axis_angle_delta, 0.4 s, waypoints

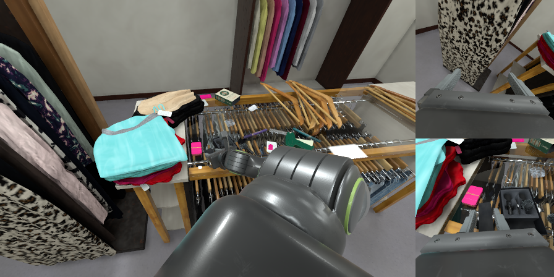R 389 -471 42, 72 -32 -62, -41 -91 0, 41. L 550 287 30, 76 -43 -49, -31 -90 32, 110. Camera 103 -65 634, 43 -56 -71, -79 -61 0

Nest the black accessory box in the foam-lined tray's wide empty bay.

right position: 0.1 -0.1 -0.4; rotation: 0.17 -0.24 0.96 0.1; gripper: 3.8
left position: -0.1 0.0 0.1; rotation: -0.24 -0.97 -0.05 0.1
